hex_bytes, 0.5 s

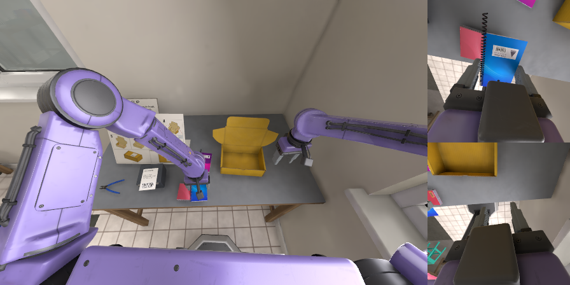R 279 499 305, -1 100 1, 99 1 13, 50. L -72 653 254, 0 100 0, 100 0 6, 78. Base. Camera 753, 0 79 62, 100 0 0

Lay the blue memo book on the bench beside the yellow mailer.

80080080080080080077F876C04B4380B80AA443C0800800800
